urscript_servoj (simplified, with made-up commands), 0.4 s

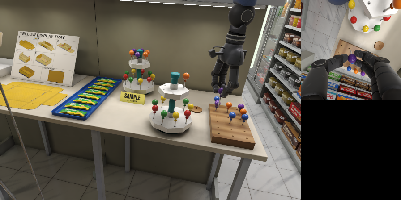R joints 64 117 -97 110 -57 0 86, 229 -844 165, 1 0 -100, 100 -5 1, 16, tips 0 -19 176, 15 19 177, -15 20 177. Torso joints 890. Base. Camera -383 -432 464, 87 -19 -46, -19 -98 5
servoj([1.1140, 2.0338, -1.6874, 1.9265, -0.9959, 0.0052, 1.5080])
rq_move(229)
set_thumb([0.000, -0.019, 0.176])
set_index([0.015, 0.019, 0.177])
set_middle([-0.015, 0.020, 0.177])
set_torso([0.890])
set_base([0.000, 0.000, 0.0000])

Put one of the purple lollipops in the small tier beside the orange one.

servoj([1.0782, 2.0008, -1.5369, 1.9807, -1.0980, 0.0164, 1.1327])
rq_move(253)
set_thumb([0.000, -0.009, 0.172])
set_index([0.015, 0.011, 0.175])
set_middle([-0.015, 0.012, 0.175])
set_base([0.000, 0.000, 0.0003])
